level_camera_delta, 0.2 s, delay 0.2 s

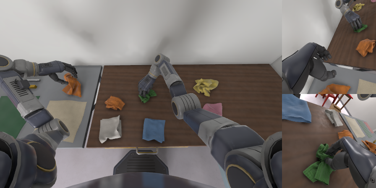R 32 643 408, -5 100 -4, -75 -7 -66, 2, tips 15 41 123, 22 58 126, 4 59 125, -13 51 122, -28 52 109. L -371 469 391, 19 97 15, -75 25 -61, 40, tips 15 -19 125, 21 -74 126, 4 -75 125, -12 -75 122, -28 -77 109. Base. Head 0 57. Camera 1470, 0 84 54, 100 0 0

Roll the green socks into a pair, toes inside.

R501493498507500491498t505536479i498474488m500489495r501500500l500500500 L500500500500500500499t500500500i500500500m500500500r500499500l500499500
